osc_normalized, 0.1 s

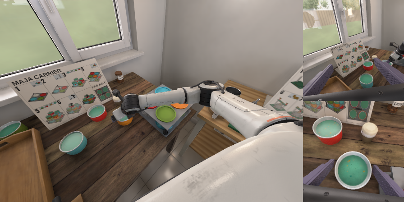R 555 -29 49, 54 17 -83, 30 -95 0, 119. L 312 377 339, 91 -36 -23, -37 -93 -1, 128. Base. Camera 144 -33 547, 64 -29 -72, -41 -91 0

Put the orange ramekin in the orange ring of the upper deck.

[0.002, 0.003, -0.013, 0.000, 0.000, 0.000, -0.86, 0.000, 0.000, 0.000, 0.000, 0.000, 0.000, -1.00, 0.000, 0.000, 0.000]
